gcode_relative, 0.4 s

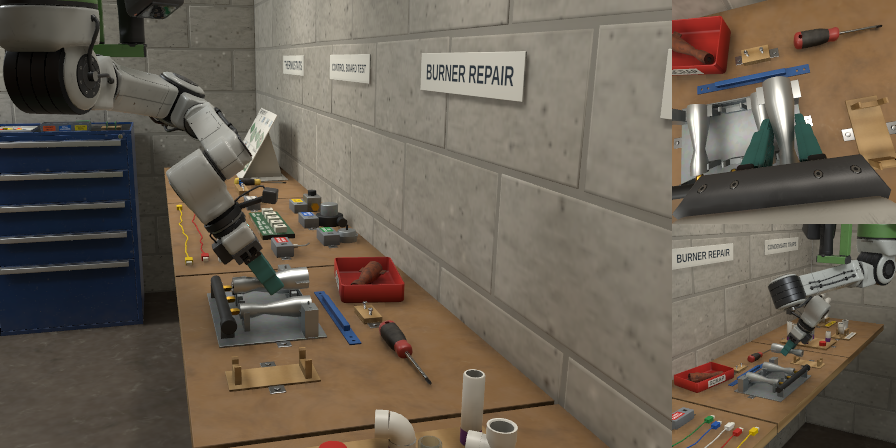R 657 3 103, 56 0 -83, 0 -100 0, 31. Base. Camera 476 -1125 481, 25 94 -23, 97 -25 1

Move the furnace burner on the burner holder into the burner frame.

G91 G1 X13.1 Y87.6 Z-9.3 A0.1 B-1.3 C-0.1 S0.0
